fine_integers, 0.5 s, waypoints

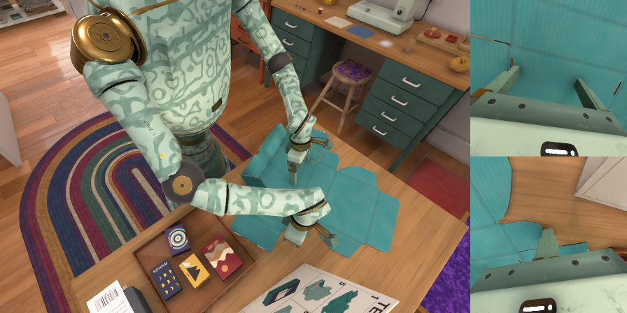R 536 -200 14, 1 0 -100, 0 -100 0, 0. L 461 37 16, 20 0 -98, 0 -100 0, 110. Base. Camera 523 -515 746, -31 52 -79, 86 51 0
53560,-19982,1384,-31368,12,-99,0,46083,3677,1638,-31261,12,-3110,10984,0,0,0

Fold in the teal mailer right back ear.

53572,-18642,4562,-31280,9,-86,10,45992,3732,769,-31271,79,-3044,11000,14,6,2
